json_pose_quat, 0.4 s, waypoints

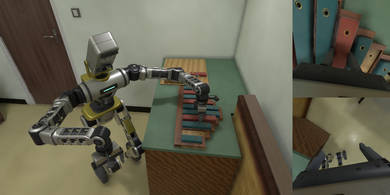R 502 -229 899, 0 0 -100, 0 -100 0, 110. L 502 389 825, 3 2 -100, 68 -74 0, 43. Base. Camera 1030 -365 1652, -66 45 -60, 61 79 -7
{"right": {"position": [0.502, -0.229, 0.899], "rotation": [0.000, -1.000, 0.000, 0.000], "gripper": 0.110}, "left": {"position": [0.502, 0.389, 0.825], "rotation": [0.005, -0.931, -0.364, -0.016], "gripper": 0.043}, "base": [0.000, 0.000, 0.000]}

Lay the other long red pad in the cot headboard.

{"left": {"position": [0.502, 0.387, 0.815], "rotation": [0.001, -0.930, -0.367, -0.001], "gripper": 0.033}}
